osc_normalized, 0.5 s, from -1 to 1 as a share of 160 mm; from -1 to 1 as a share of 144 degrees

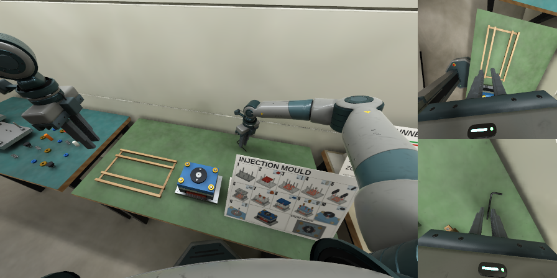R 659 -267 898, 1 0 -100, 46 -89 0, 20. L 478 353 1198, 1 -1 -100, 100 1 1, 22. Base. Camera 135 -7 1551, 67 -7 -74, -10 -100 0

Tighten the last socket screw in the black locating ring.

[0.002, -0.034, -0.123, 0.000, 0.000, 0.000, 0.69, 0.000, 0.000, 0.000, 0.000, 0.000, 0.000, 0.66, 0.000, 0.000, 0.000]
